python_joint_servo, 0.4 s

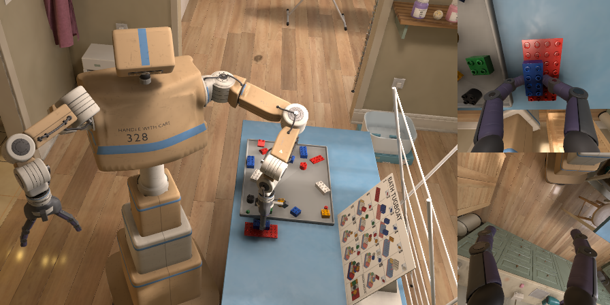R joints 133 -12 116 86 78 42 110, 407 -394 367, 0 0 -100, 0 100 0, 126, tips 0 -74 146, 0 74 147. L joints 81 47 -109 100 -66 -11 -66, 347 332 41, -1 1 -100, 88 -47 -1, 24, tips 0 20 144, 0 -21 145. Torso joints 606. Base. Camera 1354 -312 1431, -68 33 -66, 40 92 5
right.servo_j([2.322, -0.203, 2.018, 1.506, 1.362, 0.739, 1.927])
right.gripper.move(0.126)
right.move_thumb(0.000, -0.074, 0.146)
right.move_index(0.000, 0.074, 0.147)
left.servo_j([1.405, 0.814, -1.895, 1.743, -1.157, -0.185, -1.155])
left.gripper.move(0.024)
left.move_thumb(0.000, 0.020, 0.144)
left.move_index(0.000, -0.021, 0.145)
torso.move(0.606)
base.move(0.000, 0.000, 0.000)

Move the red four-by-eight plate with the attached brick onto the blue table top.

right.servo_j([2.321, -0.202, 2.019, 1.504, 1.363, 0.740, 1.928])
left.servo_j([1.373, 0.796, -1.901, 1.702, -1.116, -0.196, -1.197])
left.gripper.move(0.009)
left.move_thumb(0.000, -0.009, 0.130)
left.move_index(0.000, 0.022, 0.121)
